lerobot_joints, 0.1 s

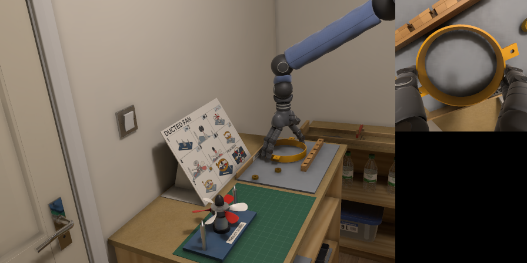R joints 75 65 -104 81 -62 -3 52, 694 -660 36, 0 -1 -100, 58 81 -1, 152, tips 0 -102 170, 15 99 173, -15 99 173. Torso joints 940. Base. Camera 359 820 705, 42 -84 -35, -91 -41 -10
{"j1.pos": 74.7, "j2.pos": 65.4, "j3.pos": -103.8, "j4.pos": 81.3, "j5.pos": -61.9, "j6.pos": -3.0, "j7.pos": 51.7, "grip.pos": 100, "thumb_x.pos": 0.0, "thumb_y.pos": -102.4, "thumb_z.pos": 170.1, "index_x.pos": 15.2, "index_y.pos": 98.8, "index_z.pos": 173.0, "middle_x.pos": -15.2, "middle_y.pos": 99.3, "middle_z.pos": 173.0, "t1.pos": 939.6, "forward.pos": 0.0, "left.pos": 0.0, "turn_left.pos": 0.0}

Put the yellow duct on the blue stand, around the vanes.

{"j1.pos": 75.7, "j2.pos": 66.1, "j3.pos": -103.2, "j4.pos": 82.2, "j5.pos": -63.5, "j6.pos": -3.1, "j7.pos": 51.9, "grip.pos": 100, "thumb_x.pos": 0.0, "thumb_y.pos": -90.1, "thumb_z.pos": 176.0, "index_x.pos": 15.2, "index_y.pos": 91.0, "index_z.pos": 176.6, "middle_x.pos": -15.2, "middle_y.pos": 88.3, "middle_z.pos": 177.7, "t1.pos": 939.7, "forward.pos": 0.0, "left.pos": 0.0, "turn_left.pos": 0.0}
